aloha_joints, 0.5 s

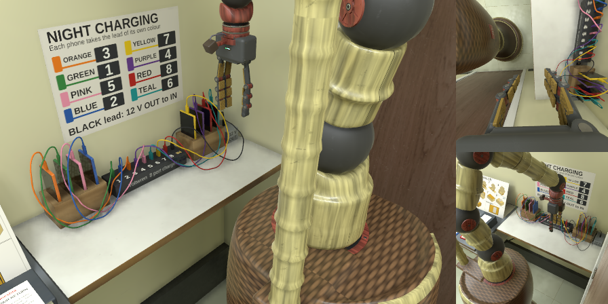R joints 22 -14 31 115 0 49 68, 391 -144 292, 0 0 -100, 100 0 0, 60. Torso joints 260. Base. Camera -239 533 695, 60 -62 -51, -72 -70 0
[0.384, -0.252, 0.535, 2.007, 0.003, 0.847, 1.185, 0.45, 0.260, 0.000, 0.000, 0.000]

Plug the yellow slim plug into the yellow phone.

done
